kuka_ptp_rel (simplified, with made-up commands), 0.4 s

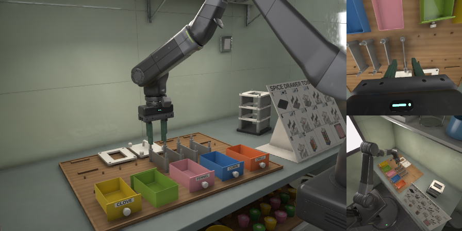R joints -27 54 68 0 58 32, 621 217 108, 0 0 -100, 9 100 0, 40. Torso joints 515. Base. Camera -141 702 410, 78 -57 -24, -59 -80 -3

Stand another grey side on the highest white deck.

PTP_REL {A1 0.08, A2 0.96, A3 0.19, A4 0.00, A5 -1.14, A6 -0.08}
